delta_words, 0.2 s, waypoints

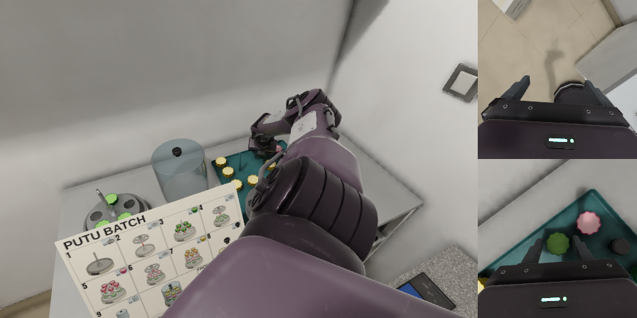R 105 712 763, 8 85 52, 99 0 -15, 60. L -567 664 -124, -10 99 4, 40 0 92, 110. Base. Head -66 45. Camera 748, 0 71 71, 100 0 0

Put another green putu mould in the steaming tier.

R up 2 tipaway 0 close 20 L near 1 tipaway 0 B500500500
